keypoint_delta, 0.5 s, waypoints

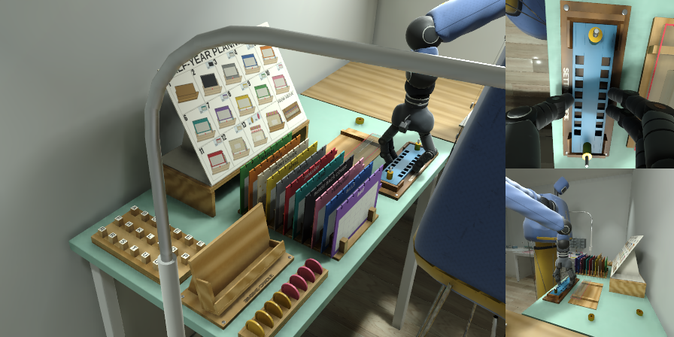R 422 822 1266, -1 100 1, -79 -1 61, 52, tips 0 -37 176, 15 37 178, -15 37 178. Base. Camera 856, 0 56 83, 100 0 0

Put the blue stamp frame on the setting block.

R500499500509501494492501506t500493500i500505500m500505500 B500500500
